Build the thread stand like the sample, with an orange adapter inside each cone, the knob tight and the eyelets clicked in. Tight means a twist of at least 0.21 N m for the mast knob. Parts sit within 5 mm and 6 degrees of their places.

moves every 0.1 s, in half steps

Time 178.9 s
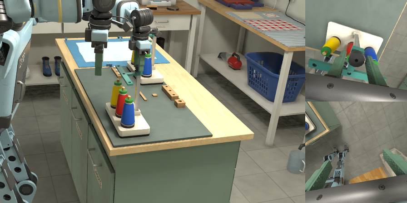C526 R466633581501600499506499400110e395589554 L498673687501600500547499412042e442626740

L500500500500390500500
L500500500500390500500
L500500500499390501500
L500500500500396500500
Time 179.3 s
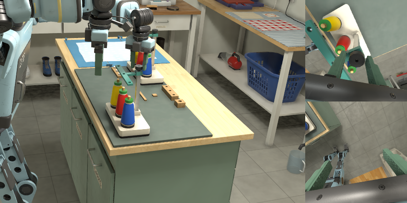C526 R466633581501600499506499400110e395589554 L498673687501600499597499474042e442625740

L500500500500422500500
L500500500500452500500
L500500500500478500500
hold
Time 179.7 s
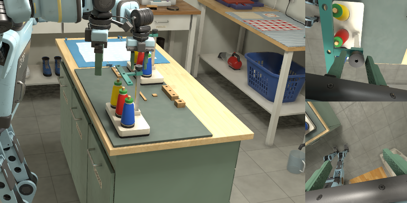C526 R466633581501600499506499400110e395589554 L498673687501600500599499514042e442625740

hold
L500500500500500500460
L500500500500500500460
L500500500500500500462
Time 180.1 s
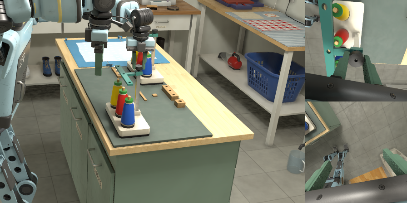C526 R466633581501600499506499400110e395589554 L498673687501600500599499515029e442625740

hold
L500500500500508500500
L500500500500544500500
L500500500500584500500
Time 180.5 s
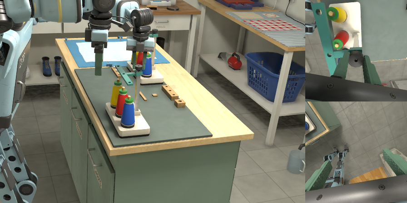C526 R466633581501600499506499400110e395589554 L498673687501600500600499493029e442625740

L500500500500602500500
L500500500500604500500
L500500500500604500500
L499500499500606500500
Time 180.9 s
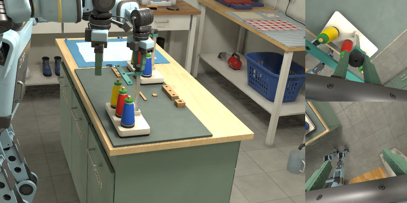C526 R466633581501600499506499400110e395589554 L498673687501600500566500425029e442626740

L499500499499606501500
L500502500499604501500
L499502499499604501500
L499500499499604501500
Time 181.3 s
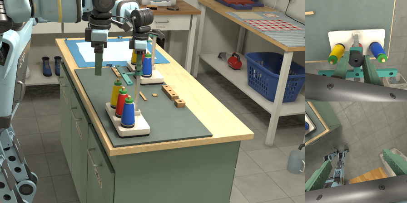C526 R466633581501600499506499400110e395589554 L498673687501600501493501400029e442627740

L499502499499606501500
L499502499499606501500
L499502499499606501500
L499500499497604503500
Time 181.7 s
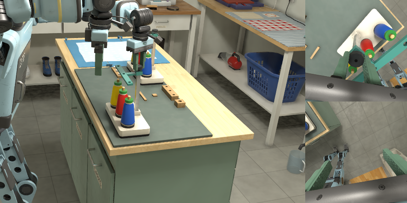C526 R466633581501600499506499400110e395589554 L498673687502600501431502427029e442627740

L499502499497604503500
L499502499497604503500
L499502499500604503500
L499502499500606503500
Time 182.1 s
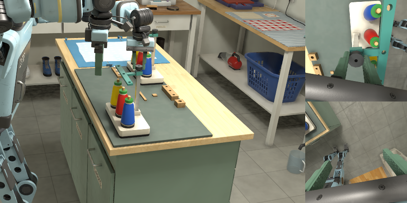C526 R466633581501600499506499400110e395589554 L498673687502600500400502506029e443628740

L499502499500606503500
L499502499500606503500
L497502500500606503500
L497502500500604503500
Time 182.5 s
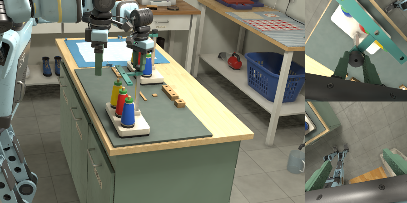C526 R466633581501600499506499400110e395589554 L498673687502600500427501569029e443629740

L497502500500604503500
L499502499500604503500
L499502499500606503500
L497502500500606503500
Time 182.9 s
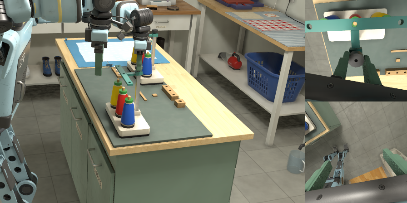C526 R466633581501600499506499400110e395589554 L498673687502600500507500600029e443629740

L497502500500606503500
L499502501500598503500
L500502500500560503500
L500502500500522503500
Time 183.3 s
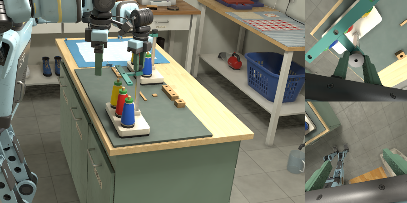C526 R466633581501600499506499400110e395589554 L498673687501600500559499581029e443629740

hold
hold
L497502500500498503513
hold
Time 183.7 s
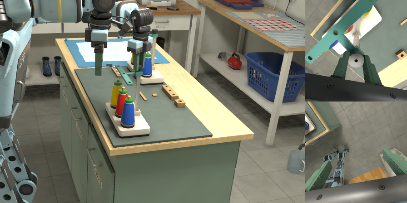C526 R466633581501600499506499400110e395589554 L498673687501600500560499580037e443629740

hold
hold
L501498501500492500500
L501498501500454500500
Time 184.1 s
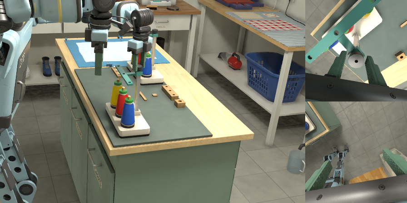C526 R466632581501600499506499400110e394589554 L498673687500600500554500584042e443630740

L500500500500412500500
L500500500500394500500
L500500500500390500500
L500500500500390500500
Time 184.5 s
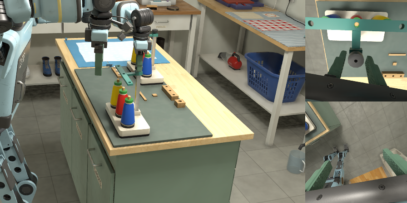C526 R466633581501600499506499400110e395589554 L498673687500600500489500599042e443629740

L500500500500390500500
L500500500500390500500
L500500500500390500500
L500502500500390500500
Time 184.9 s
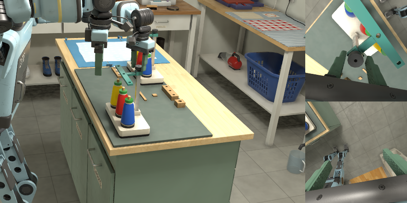C526 R466633581501600499506499400110e395589554 L498673687500600500414500551042e443629740

L500500500500390500500
L500500500500388500500
L500500500500390500500
L500500500500390500500
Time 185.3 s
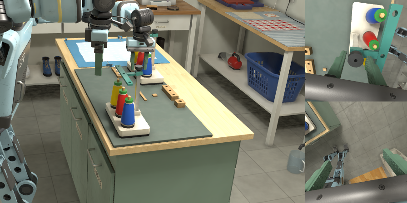C526 R466633581501600499506499400110e395589554 L498673687500600499402500481042e443629740

L500500500500390500500
L500500500500388500500e499490501
L500500500500390500500
L500498500501390499500
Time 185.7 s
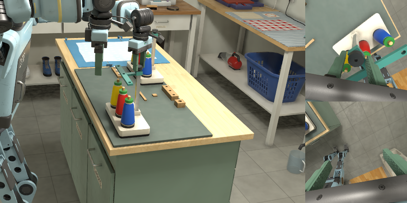C526 R466633581501600499506499400110e395589554 L498673687500600499456500410042e442627740

L500502500500390500500
L500500500500390500500
L500500500500390500500
L500500500500388500500
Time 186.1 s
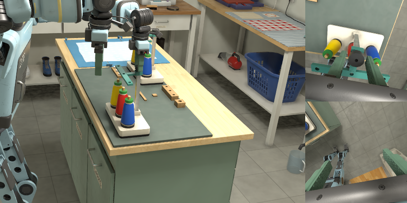C526 R466633581501600499506499400110e395589554 L498673687501600500537499407042e442626740

L500500500500390500500
L500500500500390500500
L500500500500390500500
L500500500500390500500
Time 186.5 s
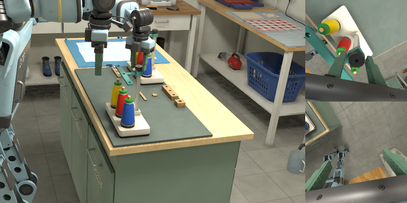C526 R466633581501600499506499400110e395589554 L498673687501600500593499464042e442626740

L500500500500394500500
L500500500499422501500
L500500500499454501500
L500500500500478500500
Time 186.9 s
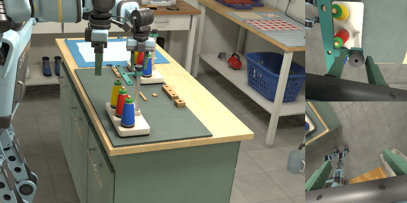C526 R466633581501600499506499400110e395589554 L498673687500600499599500514042e442625740

hold
hold
L500500500500502500460
L500500500500500500460
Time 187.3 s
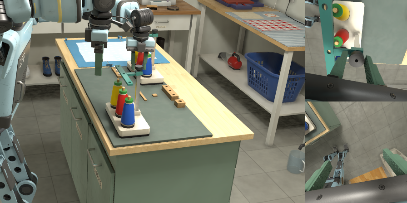C526 R466633581501600499506499400110e395589554 L498673687501600500599500515030e442625740

L500500500500500500463
hold
L500500500500508500500
L500500500500544500500
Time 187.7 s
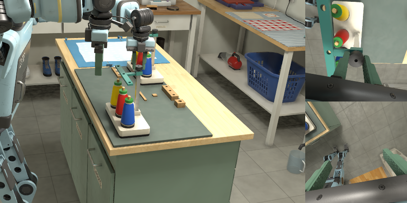C526 R466633581501600499506499400110e395589554 L498673687500600500600500508029e442625740

L500500500500582500500
L500500500500600500500
L500500500500604500500
L499500499500606500500
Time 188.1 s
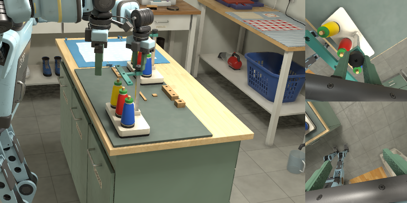C526 R466633581501600499506499400110e395589554 L498673687500600500585500447029e442626740

L499500499500606500500
L499500499499604501500
L500500500499604501500
L499500499499606501500
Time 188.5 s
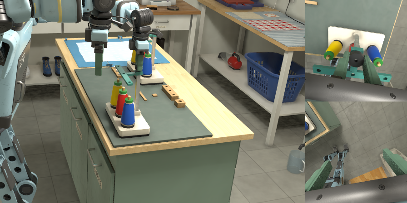C526 R466633581501600499506499400110e395589554 L498673687501600501513501401029e442627740

L499502499499606501500
L499502499499604501500
L499502499497604503500
L499502499497606503500
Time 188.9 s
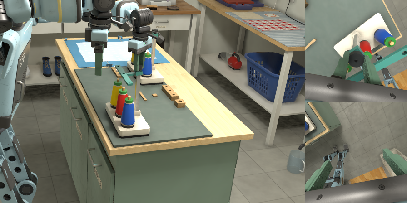C526 R466633581501600499506499400110e395589554 L498673687501600501439501421029e442627740

L499502499497606503500
L499502499497606503500
L499502499497604503500
L499502499497604503500
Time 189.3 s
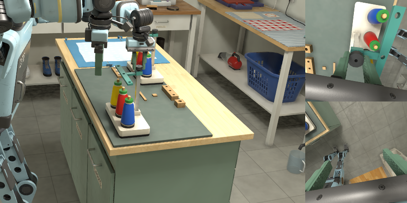C526 R466633581501600499506499400110e395589554 L498673687501600500401501487029e443628740

L499502499499604501500
L499502499500604503500
L499502499500606503500
L499502499500606503500
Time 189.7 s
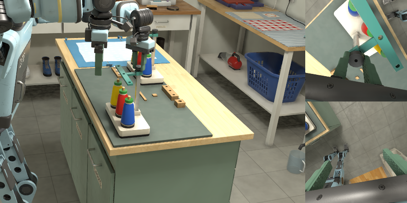C526 R466633581501600499506499400110e395589554 L498673687501600500415501553029e443629740

L499502499500606503500
L497502500500606503500
L497502500499604504500
L499502501499604504500
